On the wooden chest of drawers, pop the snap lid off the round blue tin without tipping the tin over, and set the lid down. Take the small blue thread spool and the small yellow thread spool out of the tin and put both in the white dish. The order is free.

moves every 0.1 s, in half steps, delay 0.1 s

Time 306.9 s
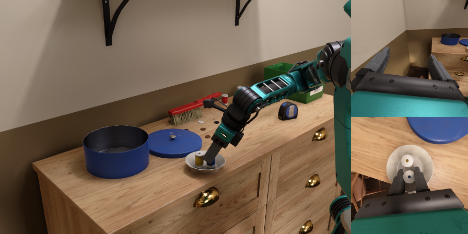C522 R524634491457588518537500593026e604584530 L530573317415507551551528581094e615622324

R500504500
hold
hold
R500502500500500500522
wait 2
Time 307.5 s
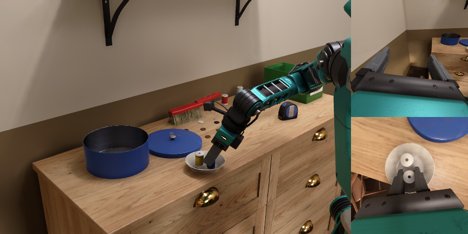C522 R524635491456588518537500593026e604584530 L530573317415507551551528581094e615622324

hold
hold
hold
R500490500
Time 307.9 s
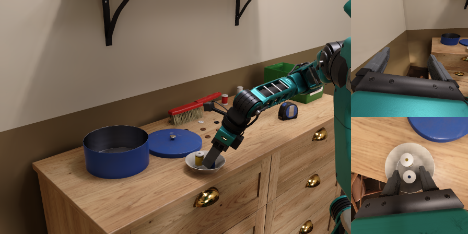C522 R524635491456588517537500593048e604584530 L530573317415507551551528581094e615622324

R500476500
R500458500
R500438500
R509422498500500500517
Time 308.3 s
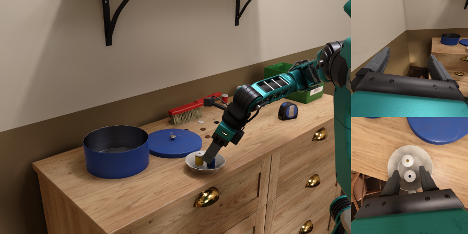C522 R524630491456588517537500593048e603582531 L530573317415507551551528581094e615622324

R514436495
R509470496
hold
hold
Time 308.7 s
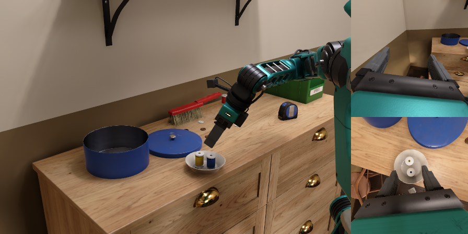C522 R526618490456588517537500593064e601575533 L530573317415507551551528581094e615622324

hold
hold
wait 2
R502492516499506498505
R503480530498510494515e510478507
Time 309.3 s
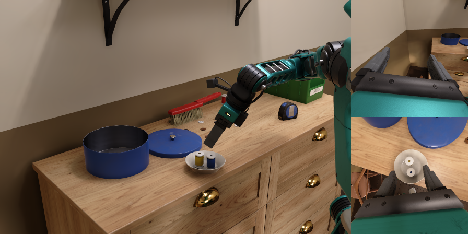C522 R526618491457588517538500593065e601575533 L529573317415507551551528581094e615622324

R504468549497514492500e522498499
R505460564497520492516
R508456571497522492500
R507456570497520492505
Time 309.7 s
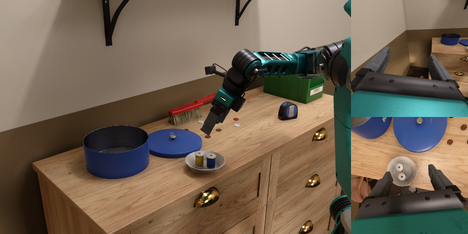C522 R527610502464591520549500587090e606574533 L530573317415507551551528581094e615621324

R506464555497516492500
R502476536499512496500
R502488519499506498500
hold
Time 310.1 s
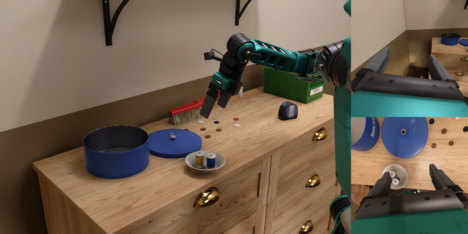C522 R529603513470593522558500581094e607576533 L529573317415507551551528581094e615621324

R500500500
hold
hold
hold
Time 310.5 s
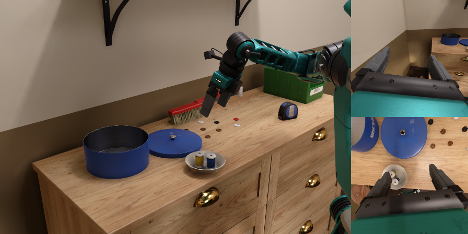C522 R529603513470593521558500581094e607576532 L529573317415507551551528581094e615621324

hold
hold
hold
hold
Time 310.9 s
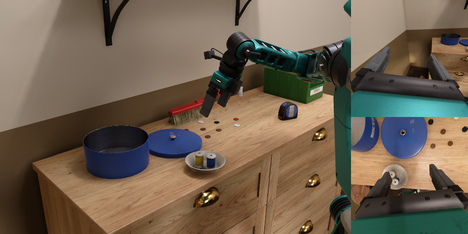C522 R529603513470593521558500581094e607576532 L530573317415507551551528581094e615621324

hold
hold
hold
hold
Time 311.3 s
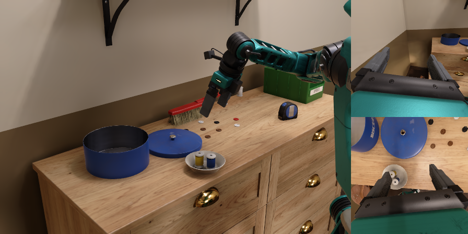C522 R529603513470593521558500581094e607576532 L530573317415507551551528581094e615621324

done
